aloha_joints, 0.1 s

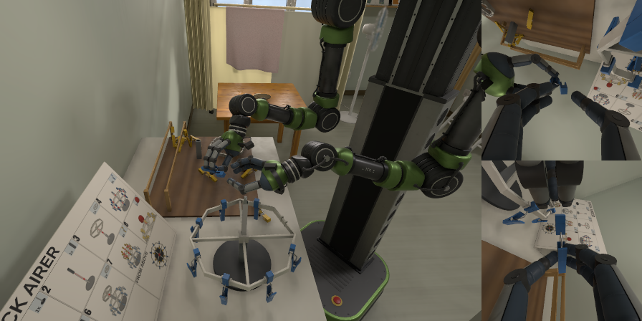R joints 19 -12 123 28 -86 -27, 543 -240 170, 92 31 -26, 30 -12 95, 5, tips 0 -12 145, 12 10 146, -12 11 147. L joints -39 -2 109 -26 -43 -62, 523 -155 186, 46 -84 -29, 81 53 -25, 28, tips 0 23 145, 12 -22 147, -12 -21 146. Torso joints 640. Base. Camera 899 302 662, -53 -61 -58, -77 64 3
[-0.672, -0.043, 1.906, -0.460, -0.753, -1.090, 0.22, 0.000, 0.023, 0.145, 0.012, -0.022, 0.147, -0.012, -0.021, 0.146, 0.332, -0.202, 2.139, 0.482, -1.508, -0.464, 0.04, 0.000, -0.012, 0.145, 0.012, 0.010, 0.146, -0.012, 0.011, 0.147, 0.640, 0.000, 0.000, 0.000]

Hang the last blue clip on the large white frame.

[-0.610, 0.014, 1.870, -0.226, -0.778, -1.284, 0.22, 0.000, 0.022, 0.145, 0.012, -0.021, 0.146, -0.012, -0.022, 0.146, 0.332, -0.201, 2.139, 0.482, -1.508, -0.464, 0.00, 0.000, -0.004, 0.141, 0.012, 0.005, 0.144, -0.012, 0.003, 0.144, 0.640, 0.000, 0.000, 0.000]
